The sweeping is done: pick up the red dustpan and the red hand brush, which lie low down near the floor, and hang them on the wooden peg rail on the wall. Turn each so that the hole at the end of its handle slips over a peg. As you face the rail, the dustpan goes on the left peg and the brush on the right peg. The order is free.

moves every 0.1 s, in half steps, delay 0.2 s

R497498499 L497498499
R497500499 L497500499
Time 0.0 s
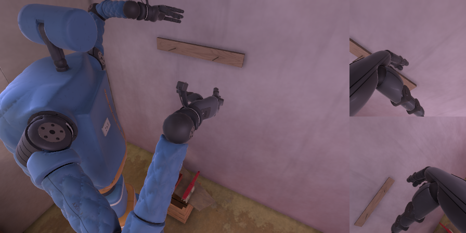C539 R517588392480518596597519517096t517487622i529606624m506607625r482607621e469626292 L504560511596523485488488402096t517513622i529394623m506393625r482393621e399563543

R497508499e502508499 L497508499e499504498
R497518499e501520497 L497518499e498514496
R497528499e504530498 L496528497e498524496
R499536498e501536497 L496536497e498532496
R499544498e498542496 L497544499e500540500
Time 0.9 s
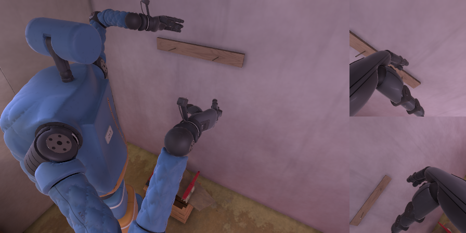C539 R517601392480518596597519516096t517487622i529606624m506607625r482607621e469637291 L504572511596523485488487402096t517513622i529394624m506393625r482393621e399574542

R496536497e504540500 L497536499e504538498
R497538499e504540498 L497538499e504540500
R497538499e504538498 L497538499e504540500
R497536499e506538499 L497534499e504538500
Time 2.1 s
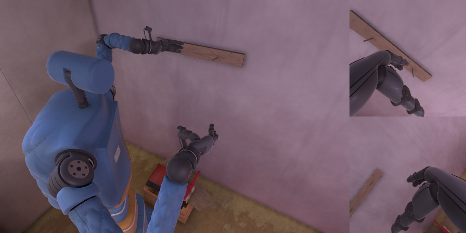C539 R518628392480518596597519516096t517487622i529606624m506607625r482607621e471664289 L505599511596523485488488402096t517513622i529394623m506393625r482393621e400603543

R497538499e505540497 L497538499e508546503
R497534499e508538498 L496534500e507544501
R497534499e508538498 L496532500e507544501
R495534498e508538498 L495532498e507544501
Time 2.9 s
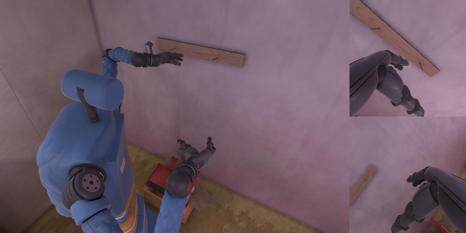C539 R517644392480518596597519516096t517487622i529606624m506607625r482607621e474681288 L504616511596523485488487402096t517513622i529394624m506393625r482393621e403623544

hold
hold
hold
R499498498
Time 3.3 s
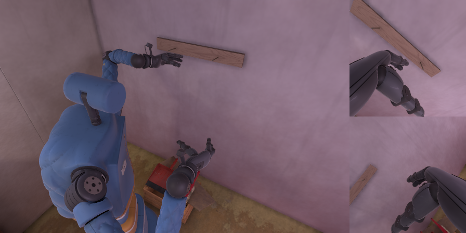C539 R517645392480518596597519516096t517487622i529606624m506607625r482607621e474683288 L504616511596523485488488402096t517513622i529394624m506393625r482393621e403625544

R499500498 L497502499
R499508498e503510501 L497508499e502508499
R500520500e506522499 L500518500e504520498
R500530500e509532500 L500530500e507534501
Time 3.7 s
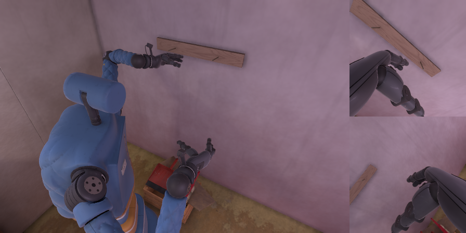C539 R517646392480518596597519516096t517487622i529606624m506607625r482607621e474683288 L504617511596523485488487402096t517513622i529394623m506393625r482393621e403626544

R500536500e508540498 L500536500e511544504
R497544499e505546497 L499544498e513552505
R497552499e503550496 L500552500501500502500e517560508
R499548498501500502500e505548497 L505550502e518554505
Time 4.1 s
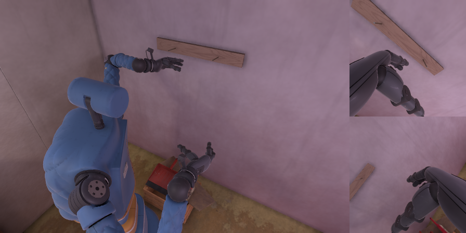C539 R518652392480518596597519516096t517487622i529606624m506607625r482607621e475689287 L505624511596523485488487402096t517513622i529394624m506393625r482393621e404633545

R499540498e510544498 L512548501499500503500e516542501
R499540498e511544499 L518554500500500504500e520538500
R497542499e511544499 L520558500500500504500e521538501
R497538499e513542499 L518554500500500504500e520538500
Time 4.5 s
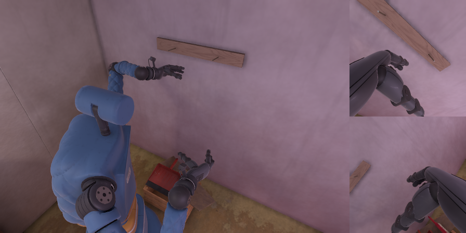C539 R518663392480518596597520516096t517487622i529606624m506607625r482607621e476700286 L507636512596525485488487402096t517513622i529394624m506393625r482393621e407645546

R497540499e513546499 L518556500498500505500e521540501
R497540499e513546500 L519556502498500505500e522540501
R500540500e513544499 L521558501500500504500e522540501
R498540501e513544499 L521558501501500506500e522538501
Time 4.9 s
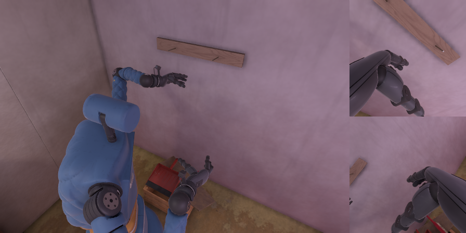C539 R518673392480518596597519516096t517487622i529606624m506607625r482607621e479709286 L511649512595528485488486402096t517513622i529394624m506393625r482393621e412654546

R497542499e513546499 L521558501501500506500e522538501
R497540499e513546499 L521558501500500504500e522540501
R497538499e513544500 L519558502500500504500e523540502
R499538498e513544500 L518556500498500505500e525536502
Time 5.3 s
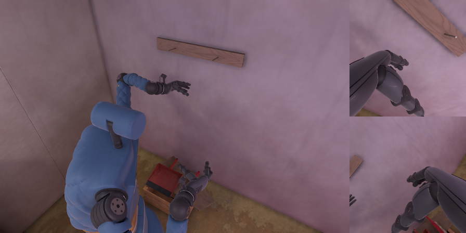C539 R518683392480518596597519516096t517487622i529606624m506607625r482607621e481719285 L517662512593533485489486402096t517513622i529394623m506393625r482393621e417664547

R504546500499500503500e513546500 L520556500499500507500e525536502
R513552500500500504500e514548502 L521558501501500506500e525536502
R518556500501500506500e512550503 L521558503501500506500e525538502
R518558500499500507500e512552503 L521558501500500504500e525538502
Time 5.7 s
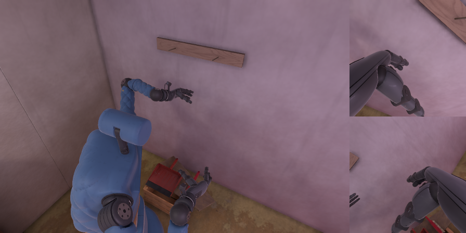C539 R519692392480518596597520516096t517487622i529606624m506607625r482607621e484729285 L521676513592537485490484402096t517513622i529394623m506393625r482393621e422673547

R516554501498500505500e514550502 L519556502498500505500e524536500
R513546500500498504500e517546503 L516548501498500505500e522534499
R509534500e519538502 L512534501500500504500e519530498
R506518499501500502500e514522502 L504518500e513518499
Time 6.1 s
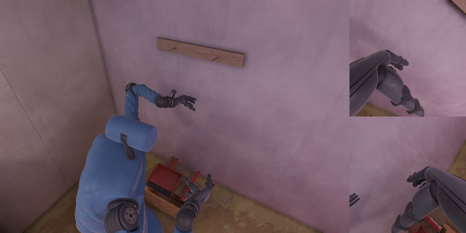C539 R523705392479517596596525516096t517487622i529606624m506607625r482607621e486740285 L527689513590541484490484402096t517513622i529394624m506393625r482393621e427682548

Re505508502
hold
hold
hold
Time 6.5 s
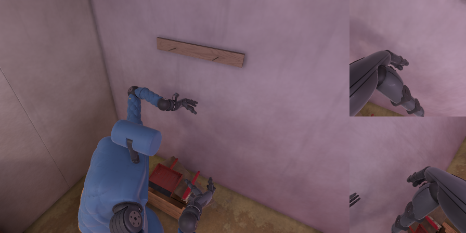C539 R525710392479517596595526517096t517487622i529606623m506607625r482607621e489745285 L529694513589542484491483402096t517513622i529394623m506393625r482393621e429687548

hold
R497498499 L501508506494496501500t500496501i500504501m500504500r500505500
L501518513487492501500t500491502i499509501m500510500r501510500
L503530521479488503500t500490501i499511501m500512500r501512500
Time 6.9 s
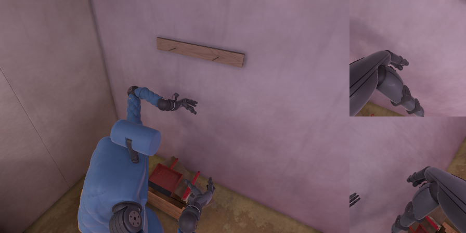C539 R525710392478517596595527517096t517487622i529606623m506607625r482607621e489745285 L528694513589542484491483402096t517513622i529394623m506393625r482393621e429687548

L505538524473484504500t500488500i499512500m500512500r501512500
L506542528471480505500t500489500i499511500m500512500r501512500
L505544529469480505500t500488500i499511500m500512500r501512500
L503544530469480505500t500497500i500501500m500501500r501506500
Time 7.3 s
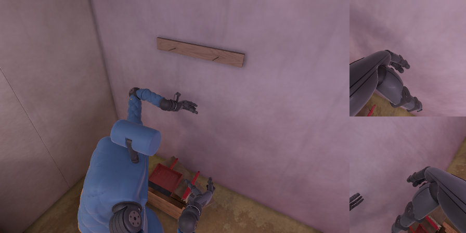C539 R525710392478517596595527517096t517487622i529606623m506607625r482607621e489745285 L530701517590542486500469405078t517501624i528407625m506406625r483406621e431691549

L503546530469480505500t500487500i500505500m500502500r500504500
L502546528471480505500t500498500i500502500m500503500
L503546525471480505500t500496500i500504500m500505500r500503500
L501548526469478505500i500501500m500501500e524566504
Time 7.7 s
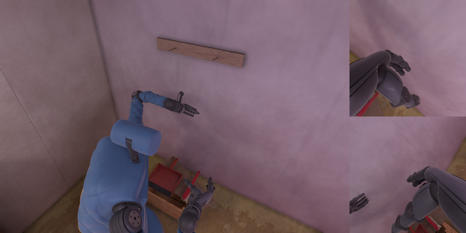C539 R525710392479517596595527517096t517487622i529606624m506607625r482607621e489744285 L531711524590543490515448416060t517490624i527415625m506413625r484417621e434699551

L497550528469478505500t501484498i499509499m500503499e524576500
L497552526472478506500t500499500i500502500m500502500e517570499
L498552523472478506500t500492499i500506500m500505500e509552496
L497550521471478505500t499507500i500497500m500501500e506546493
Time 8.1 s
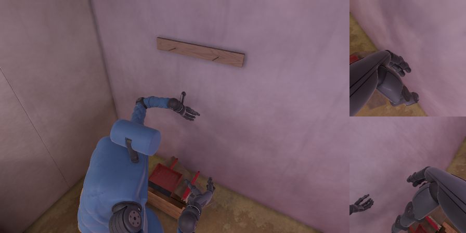C539 R524710392479517596595526517096t517487622i529606623m506607625r482607621e489744285 L533722530589544494530431434048t517483623i527420625m506418624r484419621e439715552

L492550521474476506500e496532495
L493554519474476506500m500499500e494518496
L494550516474476506500e494524496
L492554515474476506500e497534493
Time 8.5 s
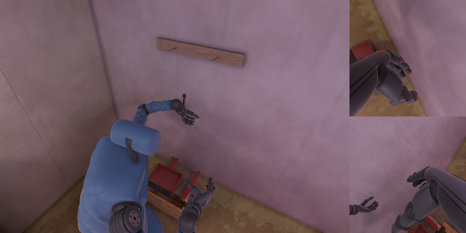C539 R524710392478517596595527517096t517487622i529606623m506607625r482607621e489744285 L532734535588548499543421456046t517483623i526421625m506421624r484420621e440726550

L491552513474474506500e494520496
L488552512474474506500e492510497
L490552511476474505500
L487552510476474505500
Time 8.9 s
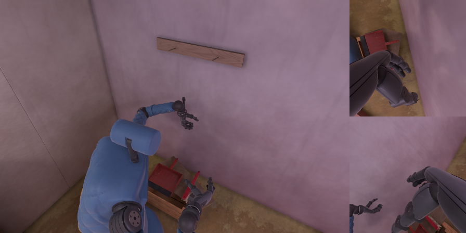C539 R525710392479517596595527517096t517487622i529606624m506607625r482607621e489744285 L531746538585552506552417482049t516486623i527420624m506420624r484420621e439732549

L486554509476472505500
L483554506478472504500
L482554504478472504500
L482554504478472504500
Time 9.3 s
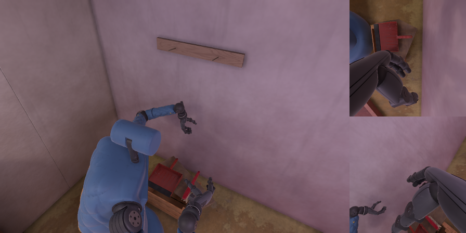C539 R525710392478517596595527517096t517487622i529606623m506607625r482607621e489744285 L529759541581557513556418509049t516486623i527420624m506420624r484420621e437739547

L482554504478470504500
L481552502478470504500
L480552500479470503500
L480554500480470505500
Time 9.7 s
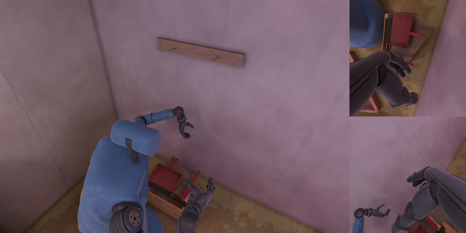C539 R525710392478517596595527517096t517487622i529606623m506607625r482607621e489744285 L525772543576562520553423535049t516486623i527420624m506420624r484420621e434748543

L478552501479470503500
L478552499481470502500
L477552498481470502500
L477552498481468502500e487538467
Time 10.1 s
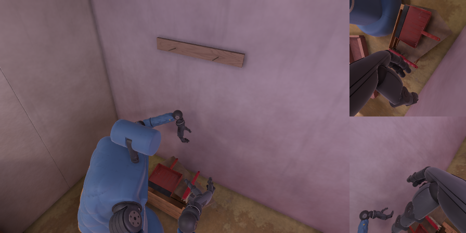C539 R525710392478517596595527517096t517487622i529606623m506607625r482607621e489744285 L521784543569567526545432558049t516486623i527420624m506420624r484420621e430756538

L477552498483468501500e488538466
L479552497483468501500
L479552497483468501500
L477550498483468501500
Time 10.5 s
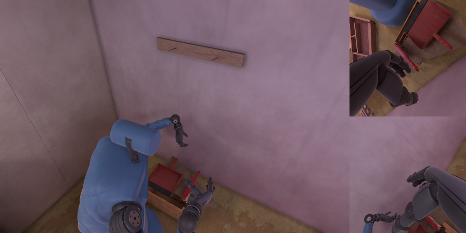C539 R524710392478517596595526517096t517487622i529606623m506607625r482607621e489744285 L516796543561572532529442576049t516486623i527420624m506420624r484420621e426764531

L474550497483468501500
L476550496484468499500
L478550495484466499500
L478550495484466499500
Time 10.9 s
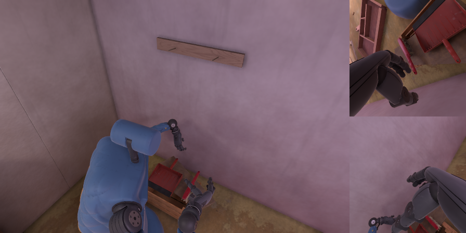C539 R525710392478517596595527517096t517487622i529606623m506607625r482607621e489744285 L511808543552578536510453588049t516486623i527420624m506420624r484420621e421771523

L475550494485468500500
L475550494486468498500e490526454
L475548494486466498500e491526451
L475548494486466498500e490524454
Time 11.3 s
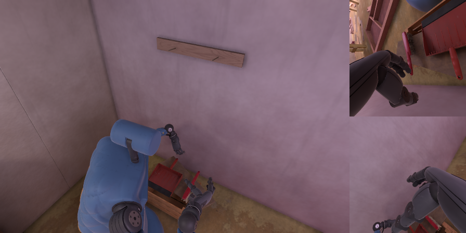C539 R525710392478517596595527517096t517487622i529606623m506607625r482607621e489744285 L505821542543582538486465593049t516486623i527420624m506420624r484420621e417776515

L475548494486466498500
L474548492486466498500
L475546494487466495500
L477548493487468495500
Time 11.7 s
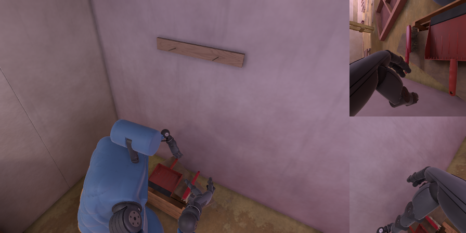C539 R525710392478517596595527517096t517487622i529606624m506607625r482607621e489745285 L500832541534586538462475589049t516486623i527420624m506420624r484420621e414781504

L476548491485468496500
L474546492485466496500
L474546492487466495500e495508465
L476546491487468495500e487502477
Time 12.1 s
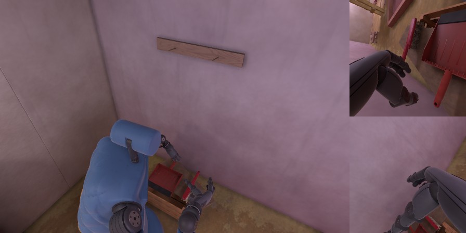C539 R525710392478517596595527517096t517487622i529606623m506607625r482607621e489745285 L494843539527589536440486579049t516486623i527420624m506420624r484420621e412785495

L476544491487470495500e485498487
L480538494489472496500e484496494
L483530497492476497500e487494500
L488522497495484498500e490494502
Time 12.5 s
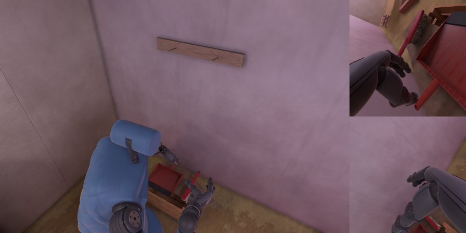C539 R525710392478517596595527517096t517487622i529606623m506607625r482607621e489745285 L489854537522592533422496562049t516486623i527420624m506420624r484420621e410785489

L492512497496490497500e495496503
L495504498
hold
L500498500500500500500
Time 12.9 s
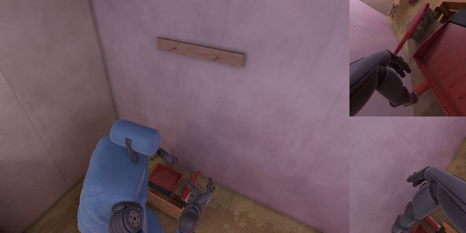C539 R525710392478517596595527517096t517487622i529606623m506607625r482607621e489744285 L486859537519593531414501551049t516486623i527420624m506420624r484420621e407784489

L500498500
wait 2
L497496499
hold
L500496500
L500496500
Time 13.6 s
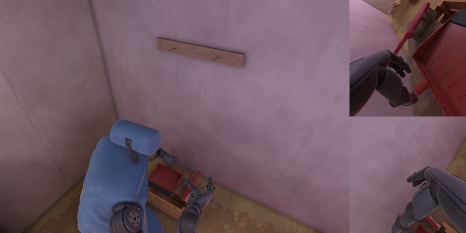C539 R525710392478517596595527517096t517487622i529606624m506607625r482607621e489744285 L486860536519593531414501551049t516486623i527420624m506420624r484420621e407784489

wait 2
L503512505t500496500i500505500m500505500r500505500
L507526510t500495500
L510538513i500505500m500505500r500505500
L511546515t500500501i500501500m500499500r500504500
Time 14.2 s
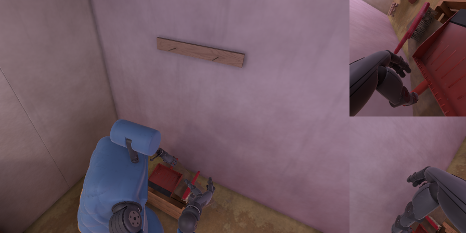C539 R524710392478517596595527517096t517487622i529606623m506607625r482607621e489744285 L486861537519593531414501551047t516485623i526421625m506421624r485421621e408784489

L511546515498500501500t501491499i500505499m500502499
L509540514t500499500i500502500m500502500r500501500
L507528510t501494499i500504500
L505518506t501484496i499509498m500505499
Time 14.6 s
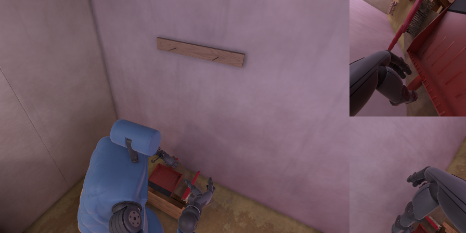C539 R525710392479517596595527517096t517487622i529606623m506607625r482607621e489744285 L489871540519593530414501551038t517480623i526426624m506425624r485427621e416786493

L502508504t500502500i500499500m500500501
Lm500499501
Lt499511503
Lt500501501i500501501m500503500r500503500
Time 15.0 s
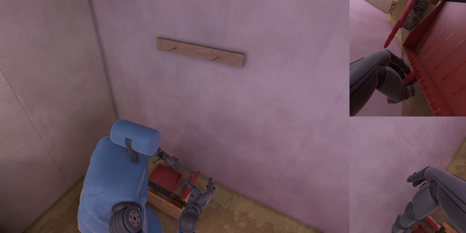C539 R525710392478517596595527517096t517487622i529606623m506607625r482607621e489744285 L490876542519593530414501551023t517470621i525432623m506429624r485427621e421787495

Lt500496501i500504501m500506500r500505500
Lt500493500r500505500
Lt500494500i499506500m500506500r500505500
Lt500495500i499507500m500506500r500505500
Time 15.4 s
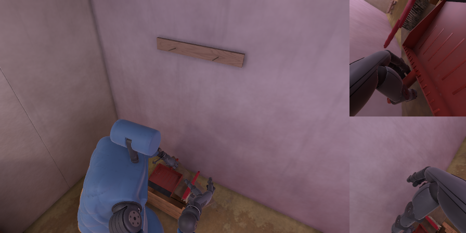C539 R525710392478517596595527517096t517487622i529606623m506607625r482607621e489744285 L490876542519593530414501551031t517478624i526429625m506430625r485429621e421787495

Lt500495500i499507500m500506500r500505500
Lt500500499i499507500m500501500r500505500
Lt501491497i500505498m500503498r501508500
Lt502476492i499512495m500507497
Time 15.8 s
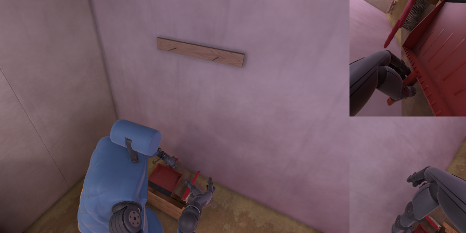C539 R525710392478517596595527517096t517487622i529606623m506607625r482607621e489744285 L490876542519593530414501551019t517472624i525436625m506436625r486436621e421787495

Lt504462484i499518491m500510495r500505498
Lt505460481i498520491m500510495r501508497
Lt505461482m500511496
Li498521491r501507497
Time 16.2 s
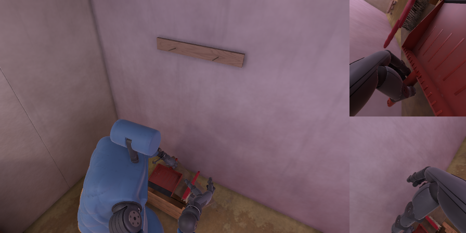C539 R525710392478517596595527517096t517487622i529606623m506607625r482607621e489744285 L490876542519593530414501551016t517471623i525439624m506438624r486439622e421787495

Lr501508497
Lm500511495
L500494500502500499500
L498482501505500497500
L497468499510500493500
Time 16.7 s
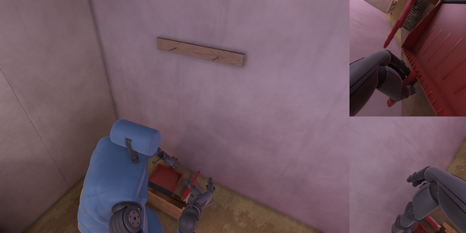C539 R525710392478517596595527517096t517487622i529606623m506607625r482607621e489744285 L490876542519593530414501551015t517470623i525438624m506438624r486439622e421787495

L496448497518500487500
L496436497526500484500e437488474
L496428497527500483500e431478488
L497428495527500483500e432472496
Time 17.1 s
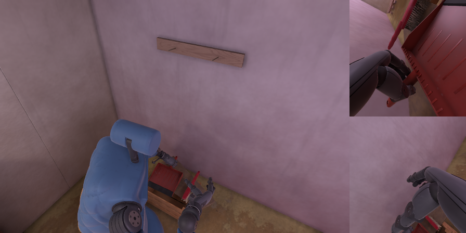C539 R525710392478517596595527517096t517487622i529606623m506607625r482607621e489744285 L490869542523589538414501551015t517470623i525438624m506439624r486439621e415786491

L500430496529500482500e442474494
L498432496529500482500e449474495
L498432496527500483500e454474497
L498434496526500484500e464478493
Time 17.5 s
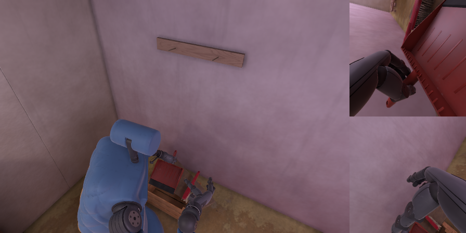C539 R524710392478517596595527517096t517487622i529606623m506607625r482607621e489745285 L490854542534575557414500551015t517470623i525438625m506439624r486440621e400781489

L497440499522502485500e470480496
L497450499517502490500e477484498
L499462498512500492500e485490500
L499474498508500494500e490492502
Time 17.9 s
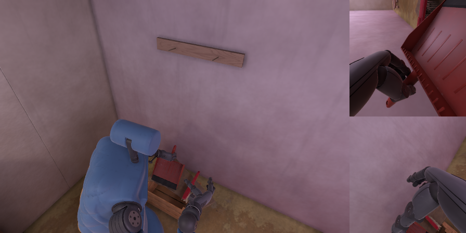C539 R525710392478517596595527517096t517487622i529606623m506607625r482607621e489744285 L490839541542558570414501551015t517470623i525438625m506439624r486440621e391775487

L498486501e495496504
hold
hold
hold
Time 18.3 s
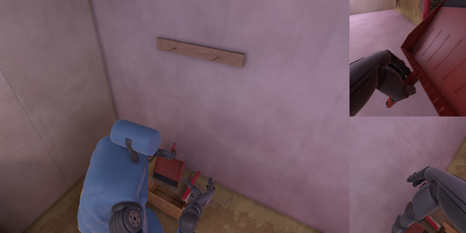C539 R525710392478517596595527517096t517487622i529606623m506607625r482607621e489745285 L490833541544551574414501551015t517471623i525438625m506439624r486440621e388773487

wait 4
E501492
E504469
E509436
E513404
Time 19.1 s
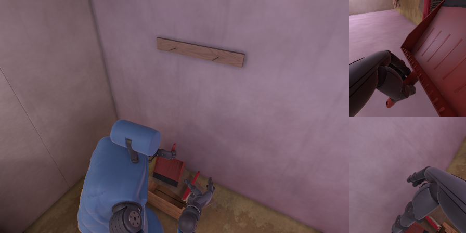C539 R525710392478517596595527517096t517487622i529606623m506607625r482607621e489745285 L490833541544551574414501551015t517471623i525438625m506439624r486440621e388774487

E516384
E517380
E515393
E511423
